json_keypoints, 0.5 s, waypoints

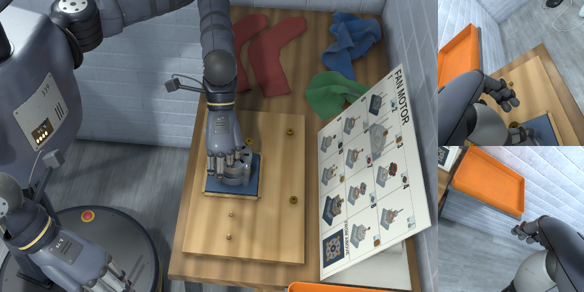R 404 -271 277, 0 0 -100, 100 0 0, 96, tips 15 -12 123, 21 106 124, 4 106 125, -13 107 122, -28 104 102. L 444 126 117, 0 1 -100, -42 91 1, 28, tips 21 -24 125, 24 -67 125, 6 -67 125, -10 -40 66, -21 -39 60. Camera 721 -523 1049, -24 58 -78, 92 38 0
{"right": {"points": [404.3, -271.2, 397.2, 346.2, -271.2, 277.3, 462.2, -271.2, 277.2], "thumb": [14.9, -12.0, 123.1], "index": [21.1, 105.6, 124.2], "middle": [4.0, 106.3, 125.3], "ring": [-12.5, 106.7, 121.6], "little": [-28.1, 104.4, 102.2]}, "left": {"points": [443.9, 125.6, 236.9, 434.0, 148.2, 117.0, 454.3, 104.6, 116.8], "thumb": [20.9, -24.1, 124.7], "index": [23.9, -67.0, 125.0], "middle": [6.5, -67.5, 125.1], "ring": [-10.2, -40.5, 66.1], "little": [-21.2, -39.2, 59.8]}}

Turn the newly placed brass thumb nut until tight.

{"right": {"points": [404.8, -270.7, 396.8, 346.7, -270.9, 276.9, 462.7, -270.6, 276.7]}, "left": {"points": [463.6, 126.4, 236.9, 453.6, 147.1, 116.8, 474.1, 104.7, 117.0], "thumb": [12.2, -25.9, 124.2], "index": [23.8, -66.5, 124.9], "middle": [6.5, -67.6, 125.1], "ring": [-10.3, -40.5, 65.3], "little": [-21.5, -39.2, 60.0]}}
